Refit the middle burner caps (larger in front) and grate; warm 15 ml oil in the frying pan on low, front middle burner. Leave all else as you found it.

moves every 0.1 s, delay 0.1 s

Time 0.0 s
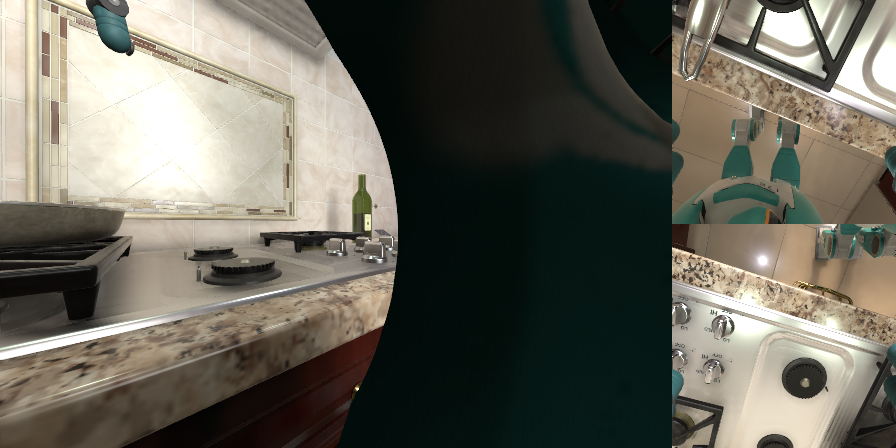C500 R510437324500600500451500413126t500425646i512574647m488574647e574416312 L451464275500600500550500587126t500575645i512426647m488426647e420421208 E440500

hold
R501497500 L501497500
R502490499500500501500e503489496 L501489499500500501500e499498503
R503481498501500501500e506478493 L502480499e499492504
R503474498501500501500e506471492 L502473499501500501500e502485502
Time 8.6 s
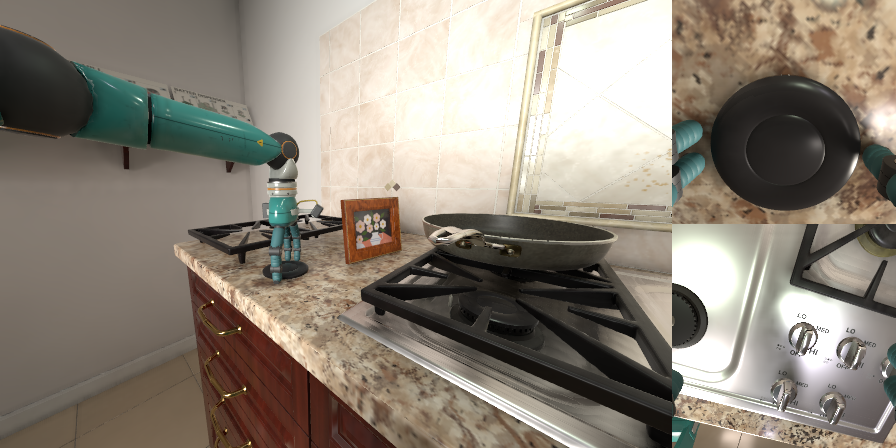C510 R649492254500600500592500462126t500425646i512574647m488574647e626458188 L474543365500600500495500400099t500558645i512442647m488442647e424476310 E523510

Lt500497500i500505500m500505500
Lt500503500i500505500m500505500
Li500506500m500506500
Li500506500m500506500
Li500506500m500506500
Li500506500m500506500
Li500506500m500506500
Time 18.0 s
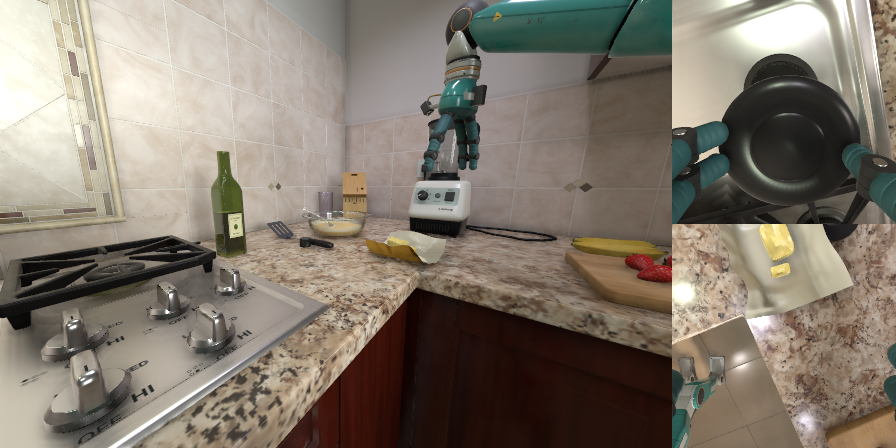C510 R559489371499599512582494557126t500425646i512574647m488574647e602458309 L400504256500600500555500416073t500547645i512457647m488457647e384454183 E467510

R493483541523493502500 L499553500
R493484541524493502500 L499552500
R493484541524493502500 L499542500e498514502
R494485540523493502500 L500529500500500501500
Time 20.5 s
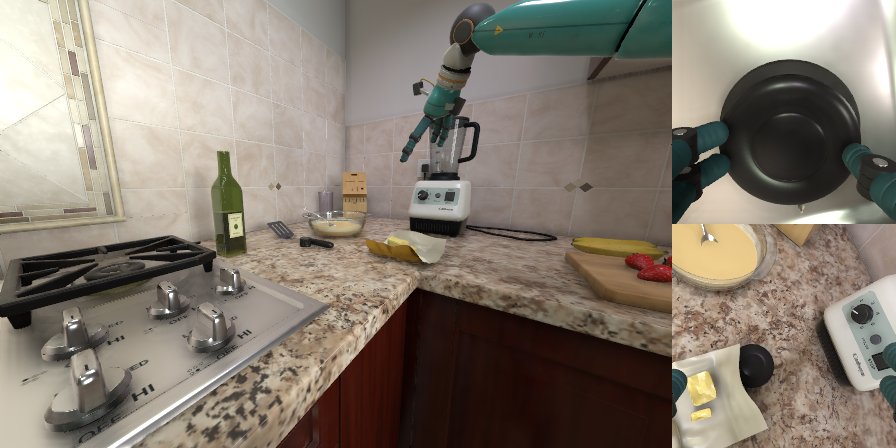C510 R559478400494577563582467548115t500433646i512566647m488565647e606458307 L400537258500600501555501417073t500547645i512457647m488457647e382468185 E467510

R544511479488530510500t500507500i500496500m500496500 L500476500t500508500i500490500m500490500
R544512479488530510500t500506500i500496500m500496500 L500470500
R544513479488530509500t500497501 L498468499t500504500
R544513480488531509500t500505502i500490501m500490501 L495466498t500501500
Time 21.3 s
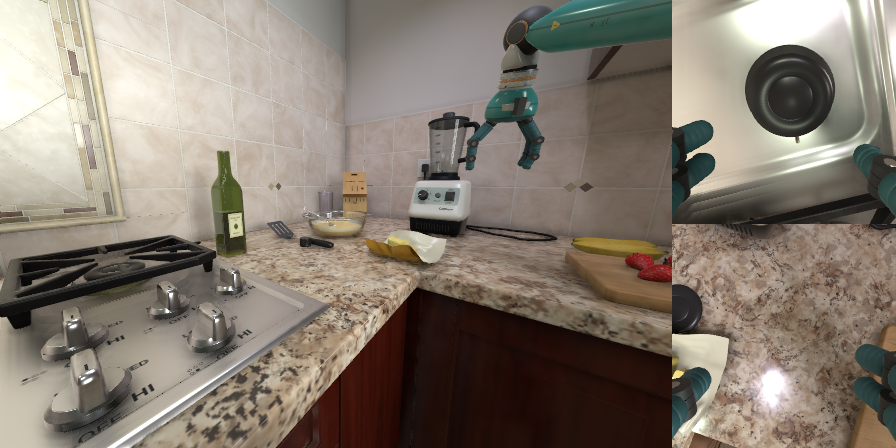C510 R596488383511595529596498471093t500444647i512554647m488554647e615455299 L395510256500600501555501416090t500554646i512447647m488447647e383457182 E467510

R545512480488530509500 L484461493
R543513481488529509500i500507499m500507499 L488472496
R536511484490524508500 L494485498
R527508488493518505500
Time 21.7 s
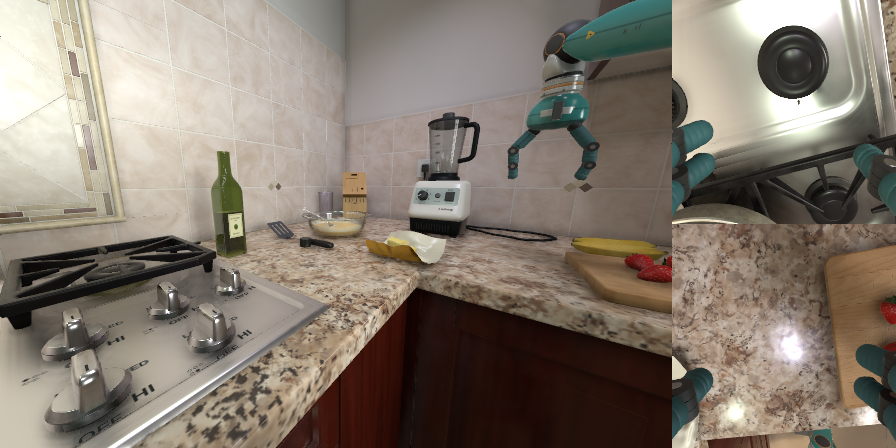C510 R618495372503600505569502428094t500443646i512555647m488555647e617456297 L388492254500600500555500417090t500554646i512447647m488447647e385451180 E467510

R514504493496510502500 L500499500500500500500
hold
hold
hold
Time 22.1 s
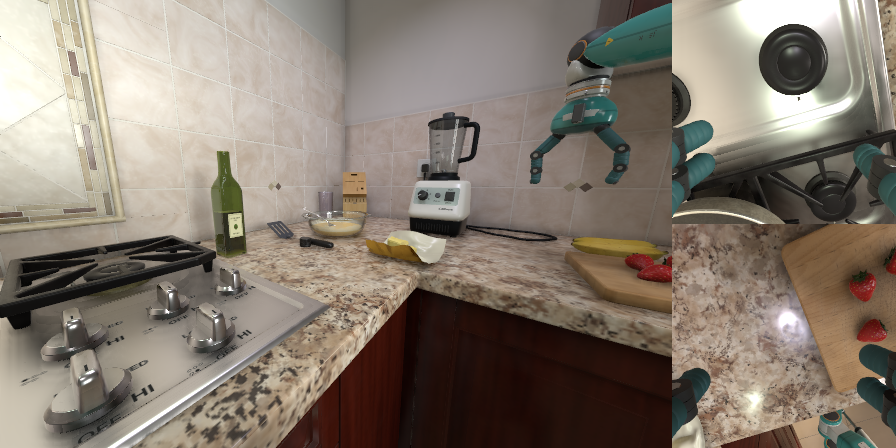C510 R623496370500600500559500419095t500443646i512556646m488556646e617456298 L388491254500600500555500416090t500554646i512447647m488447647e385451181 E467510

B500500501
B503498509
B509494525
B516490541
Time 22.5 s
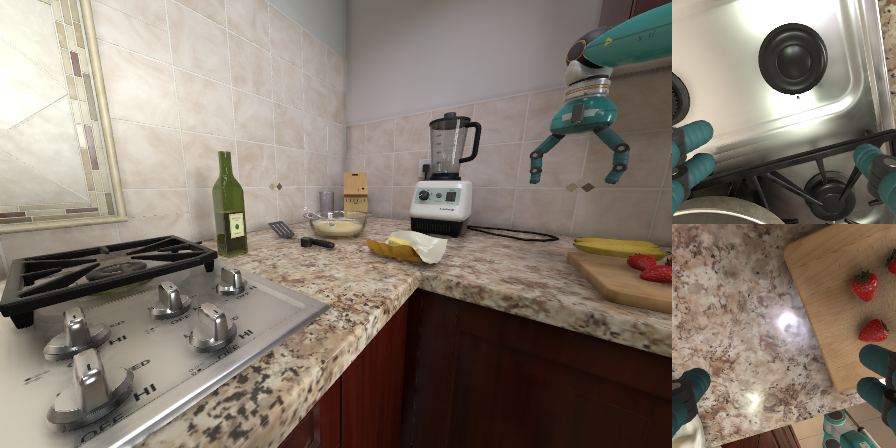C510 R623496370500600500559500420095t500443646i512556646m488556646e616456298 L388491254500600500555500416090t500554646i512447647m488447647e385451181 E467510

B521487554
B525486563
B526485566
B524486563
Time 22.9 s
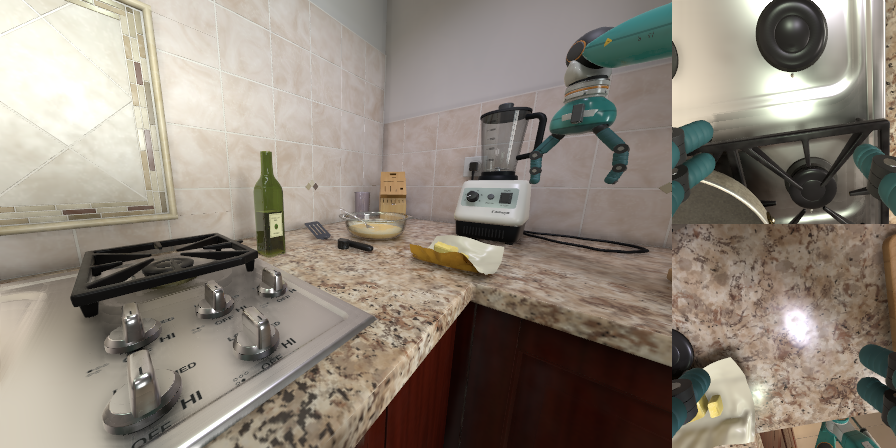C510 R623496370500600500560500420095t500443646i512556646m488556646e616456298 L388491254500600500555500416090t500554646i512447647m488447647e385451180 E467510

R500500499 B521488556
L500500499 B516490544
B510493529
B504498512
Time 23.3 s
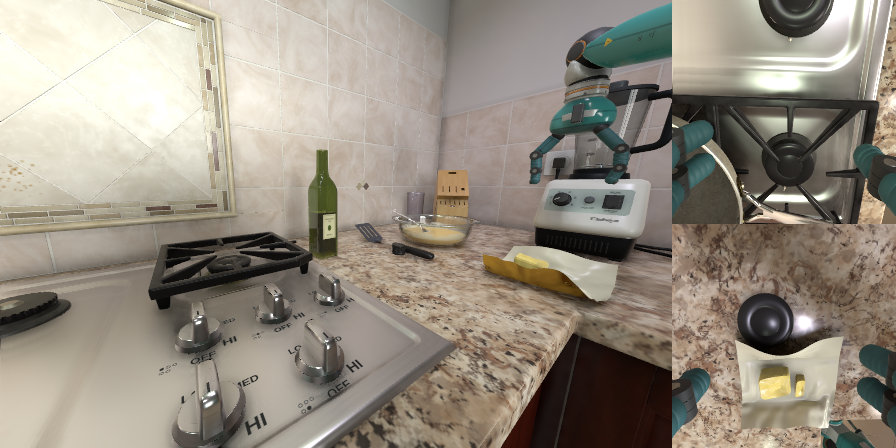C511 R623496370500600500560499420095t500443646i512556646m488556646e617456297 L388491254500600500555500416090t500554646i512447647m488447647e385451180 E467510

hold
hold
hold
hold
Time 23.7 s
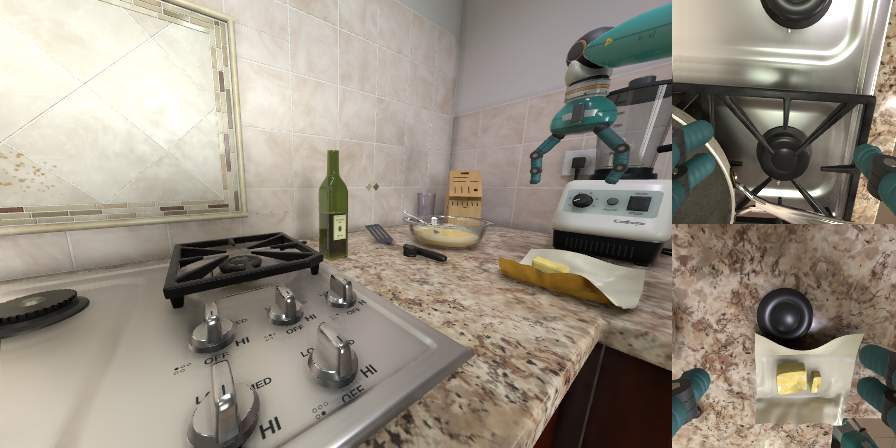C510 R623496370500600500560500420095t500443646i512556646m488556646e617456298 L388491254500600500555500416090t500554646i512447647m488447647e385451181 E467510

hold
hold
hold
hold
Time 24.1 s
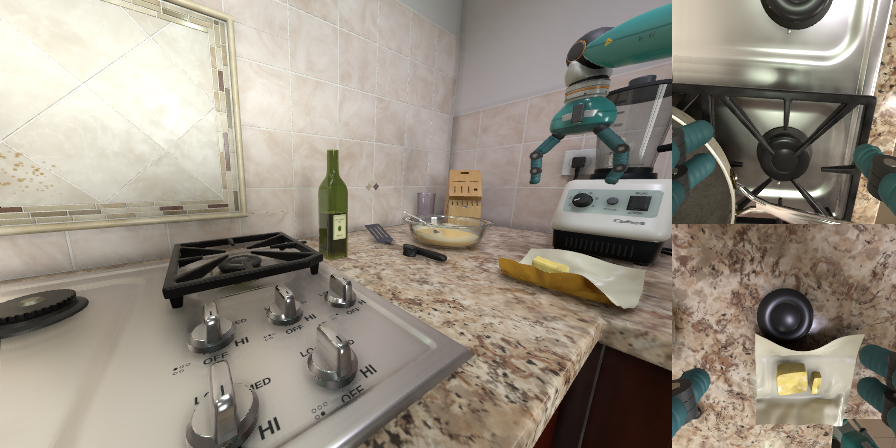C510 R623496370500600500560500420095t500443646i512556646m488556646e617456298 L388491254500600500555500416090t500554646i512447647m488447647e385451181 E467510

hold
R500508500
R500516500
R501523500
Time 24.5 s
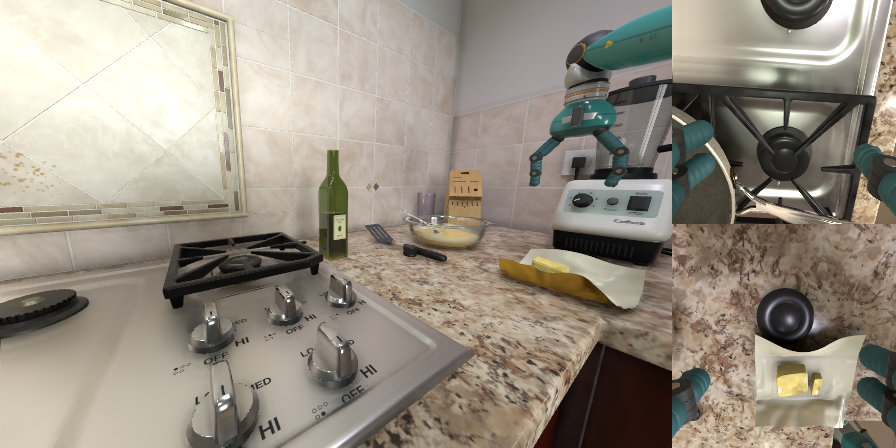C510 R623500370500600500560500420095t500443646i512556646m488556646e618457297 L388491254500600500555500416090t500554646i512447647m488447647e385451181 E467510

R501528500
R501531500
R501532500
R501531500
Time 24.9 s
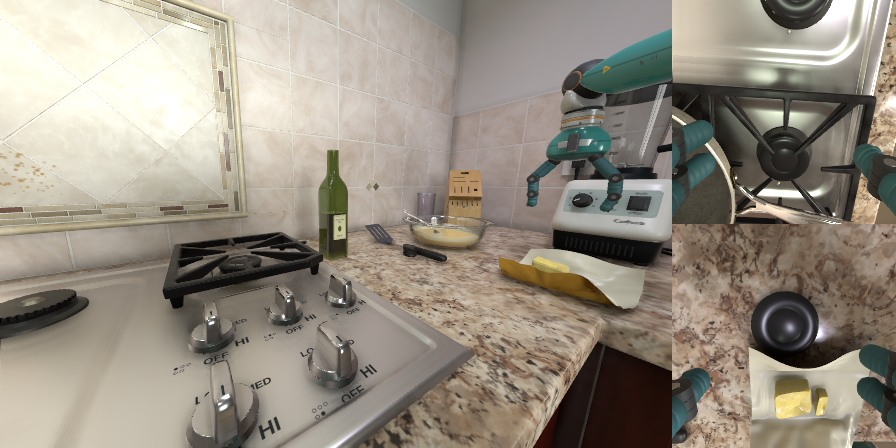C510 R623511369500600500559500420095t500443646i512556646m488556646e619458295 L388491254500600500555500416090t500554646i512447647m488447647e385451181 E467510

R501530500
R501525500
R500519500
R500510500
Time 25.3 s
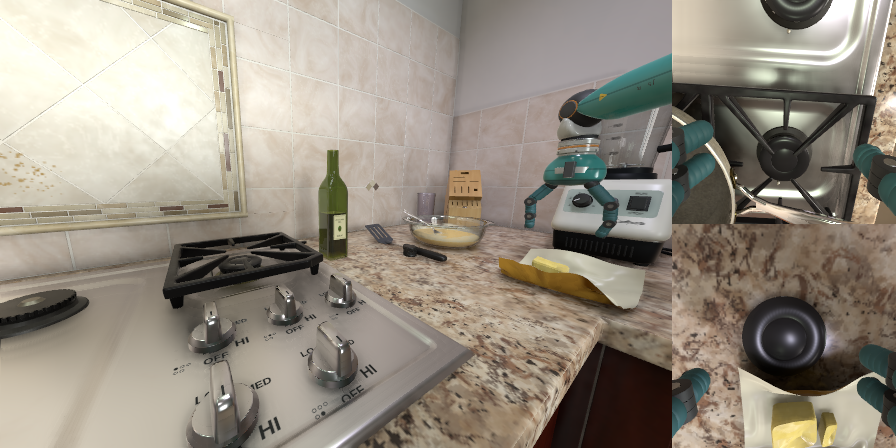C510 R624524369500600500559500420095t500443646i512556646m488556646e620461295 L388491254500600500555500416090t500554646i512447647m488447647e385451181 E467510

hold
hold
R500505500
R500512499
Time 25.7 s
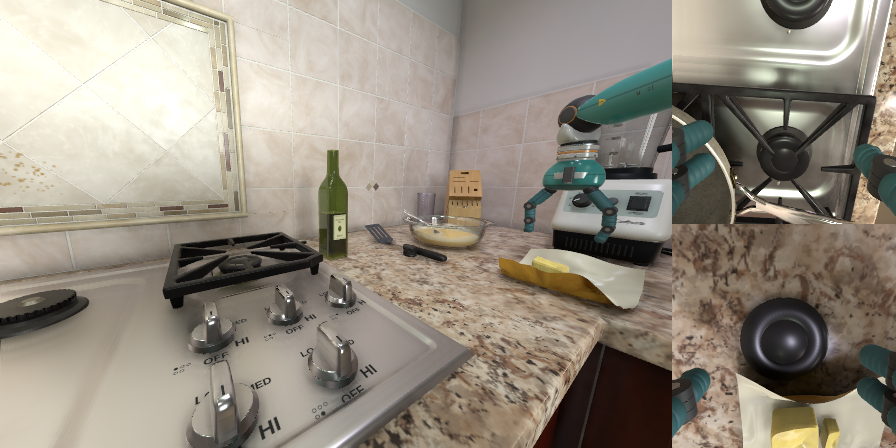C510 R624525369500600500559500420095t500443646i512556646m488556646e620461295 L388491254500600500555500416090t500554646i512447647m488447647e385451181 E467510

R500517499
R501519499
R500520500
R500519500
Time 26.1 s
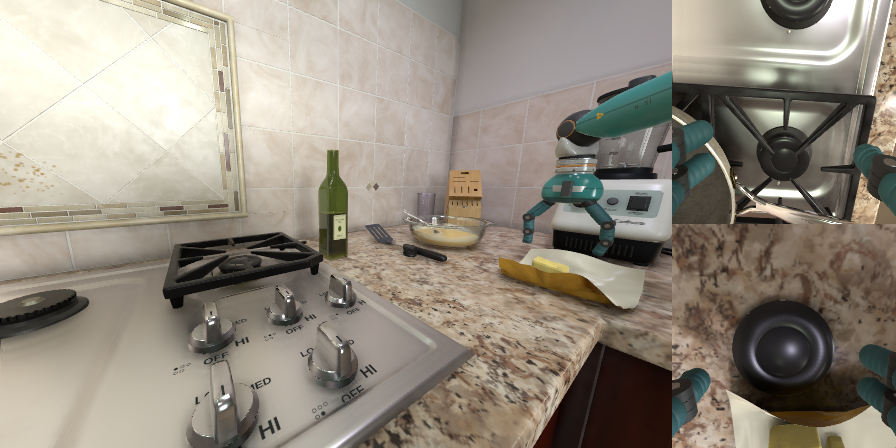C510 R624533369500600499559500420095t500443646i512556646m488556646e621462295 L388491254500600500555500416090t500554646i512447647m488447647e385451181 E467510

R500518500
R500517500
R500515500
R501511500
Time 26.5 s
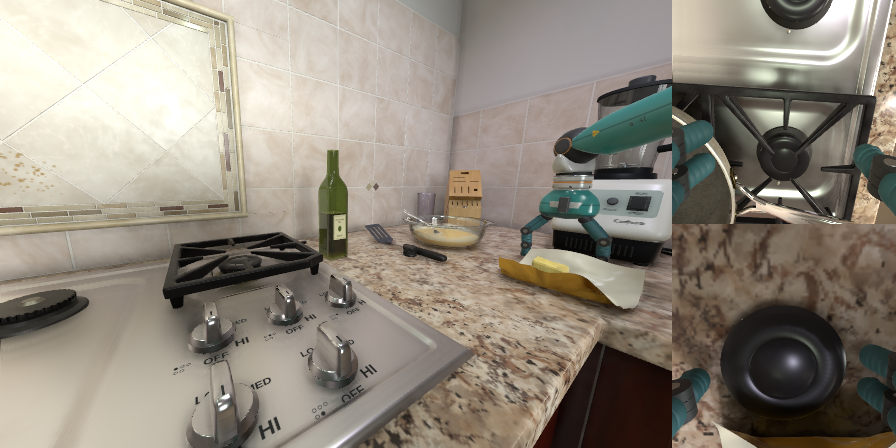C510 R624541369500600500559500420095t500443646i512556646m488556646e620466296 L388491254500600500555500416090t500554646i512447647m488447647e385451181 E467510

hold
R500501500
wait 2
Rt500508500i500494500m500494500
hold
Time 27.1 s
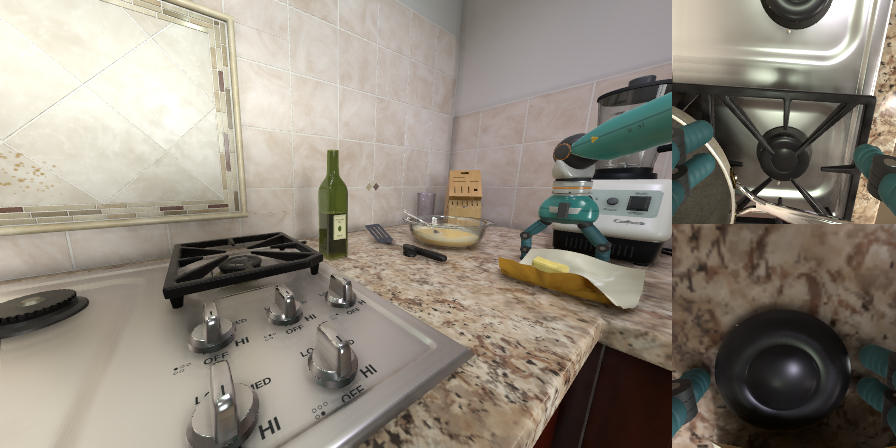C510 R624543369500600500559500420093t500444646i512555646m488555646e620467297 L388491254500600500555500416090t500554646i512447647m488447647e385451181 E467510

Rt500506500i500494500m500494500
Rt500497500i500494500m500494500
Rt500501500i500496500m500496500
Rt500512500i500490500m500490500
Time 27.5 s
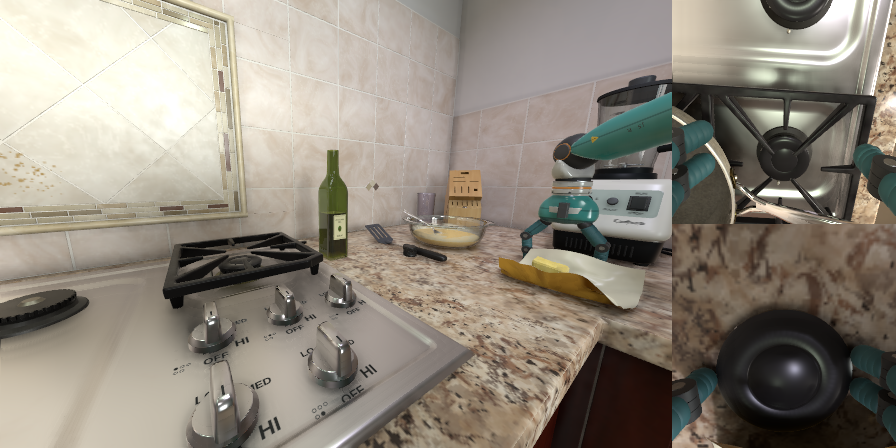C510 R624543369500600500559500420086t500446646i512549646m488549646e620467297 L388491254500600500555500416090t500554646i512447647m488447647e385451181 E467510

Rt500524499i500485500m500485500
Rt500526498i500482500m500482500
R500501500t500528497i500479499m500479499
Ri500479498m500478498
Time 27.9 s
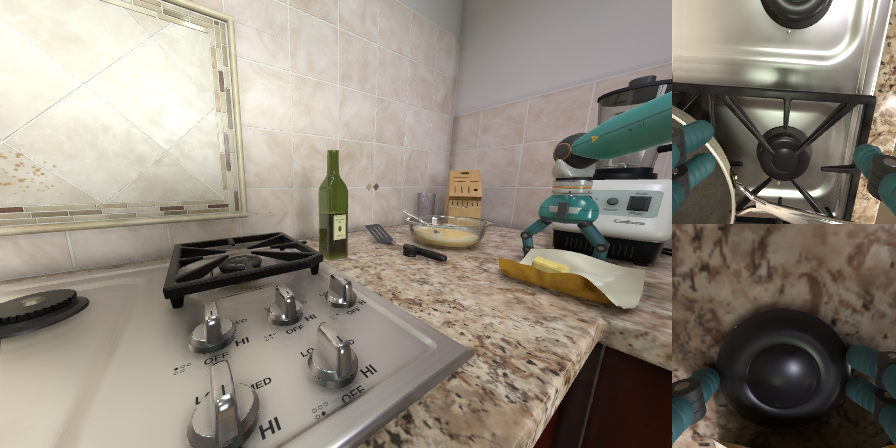C510 R624542369500600500559500420077t500452646i512546647m488547647e621466297 L388491254500600500555500416090t500554646i512447647m488447647e385451181 E467510

Rt500522497i500481498m500481498
Rt500519497i500482498m500482498
Rm500481498
R500505501t500521496i500481497
R501502501t500522496i500480497m500480497
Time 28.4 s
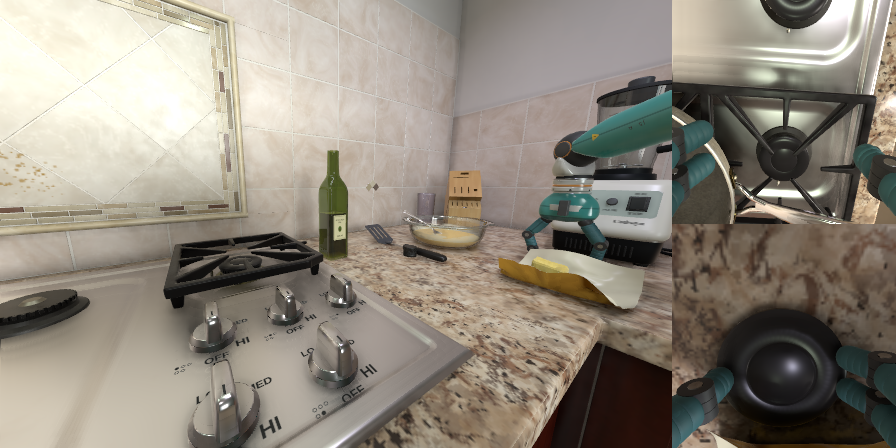C510 R624541369500600500559500419066t500459645i512541646m488542646e621466297 L388492254500600500555500416090t500554646i512447647m488447647e385451181 E467510

R503498503
R505494504
R507489505
R509486507
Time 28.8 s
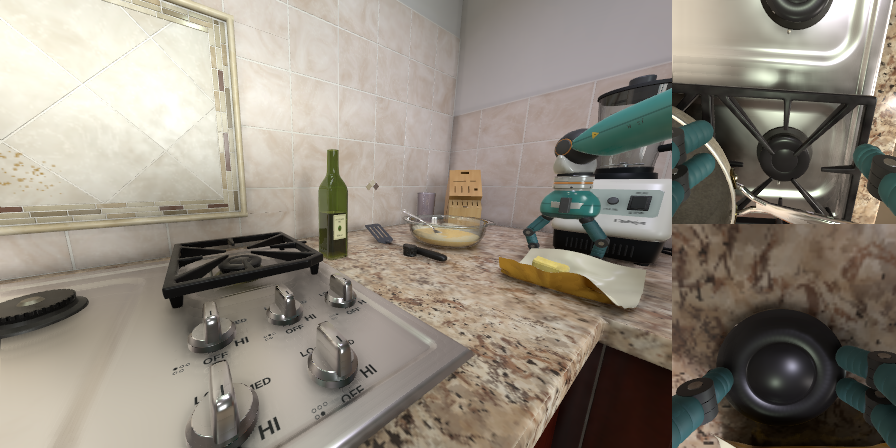C510 R626539370500600500559500420066t500458645i512541647m488542647e620467297 L388491254500600500555500416090t500554646i512447647m488447647e385451180 E467510

R510482508
R508476506
R504472503
R499469501
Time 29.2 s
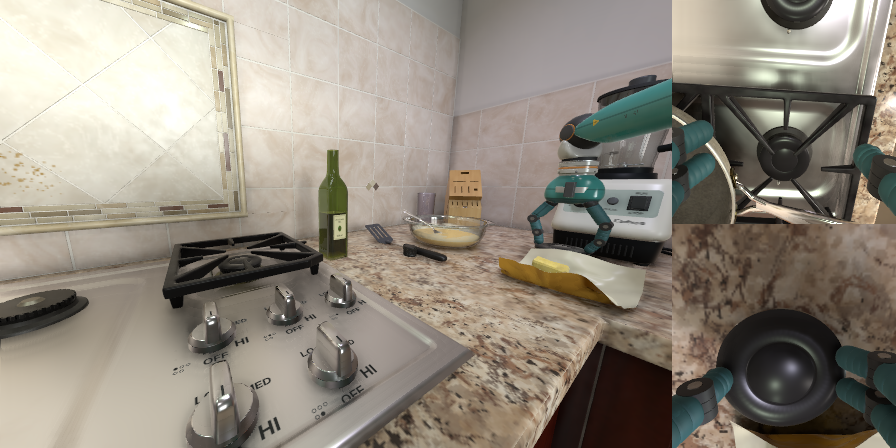C510 R629531373500600500560500420066t500458645i512541647m488542647e618467299 L388491254500600500555500416090t500554646i512447647m488447647e385451180 E467510

R485471499
R466477497
R453482496500501500500
R448486495
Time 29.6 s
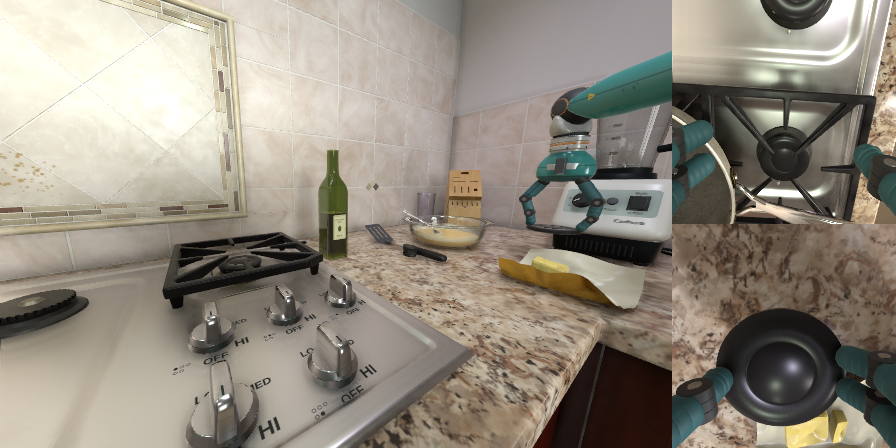C510 R617519372500600500559500419066t500458646i512541647m488542647e618461297 L388491254500600500555500416090t500554646i512447647m488447647e385451181 E467510

R446487495500501500500
R444488495
R445488495
R445488496500501501500
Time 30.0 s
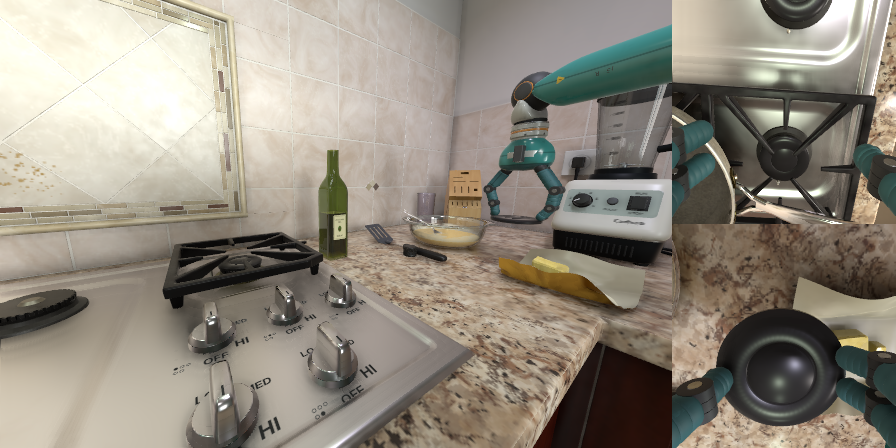C510 R595514370501600500558500419066t500458646i512541647m488542647e617460298 L388491254500600500555500416090t500554646i512447647m488447647e385451181 E467510

R445488496
R445488495e482503516
R445488495500501500500e478502518
R445488495
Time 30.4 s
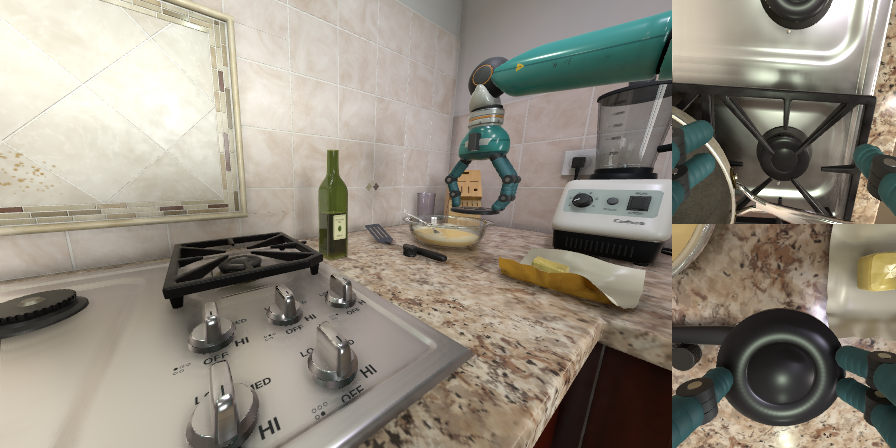C510 R571509368500600500557500418066t500458646i512541647m488542647e611462304 L388491254500600500555500416090t500554646i512447647m488447647e385451181 E467510

R444488495
R445487495
R445488495499501500500
R445488494
